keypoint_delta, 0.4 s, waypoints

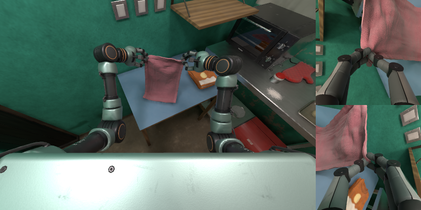R 142 380 496, -49 46 74, 12 -80 58, 0, tips 0 -7 146, 12 3 146, -12 2 147. L -73 395 532, 56 54 63, -12 80 -58, 0, tips 0 9 146, 12 -2 147, -12 -7 147. Base. Head 0 60. Camera 715, 0 87 50, 100 0 0

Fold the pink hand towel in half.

R510537543499501499499501500t500525485i500481489m500479489 L512539545496503500496503501t500485493i500511494m500511495 B500500500 E500500
